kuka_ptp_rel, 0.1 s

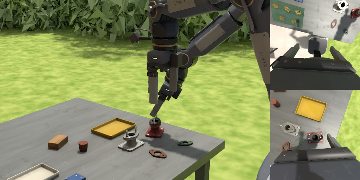R joints -7 40 -12 93 -9 20 -12, 607 -198 917, 45 12 -88, 26 -96 0, 84. L joints -26 22 -1 91 -18 77 31, 435 100 1092, 0 0 -100, 0 -100 0, 110. Torso joints 522. Camera 10 985 1411, 48 -82 -30, -87 -50 0

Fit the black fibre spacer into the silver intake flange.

R: PTP_REL {A1 0.18, A2 0.76, A3 0.01, A4 0.01, A5 0.04, A6 -0.79, A7 -0.02}
